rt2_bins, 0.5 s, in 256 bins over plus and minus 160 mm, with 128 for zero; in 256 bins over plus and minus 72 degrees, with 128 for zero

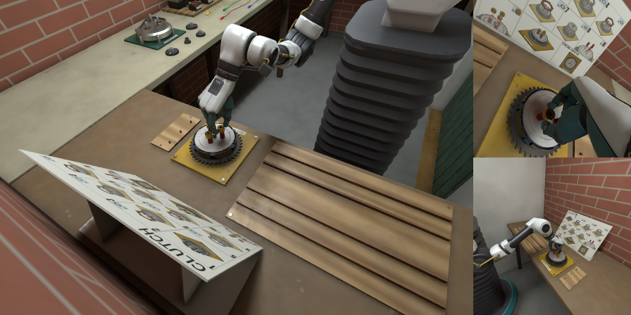R 517 -348 89, -1 -1 -100, 98 -20 0, 11, tips 15 28 124, 15 65 125, 7 44 65, -10 42 57, -22 41 52. Base. Camera 917 -17 558, -53 -38 -76, -52 85 -6

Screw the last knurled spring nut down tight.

0 127 128 128 128 128 218 222 128 127 129 128 129 128 127 128 134 128 128 132 129 127 133 128 128 128
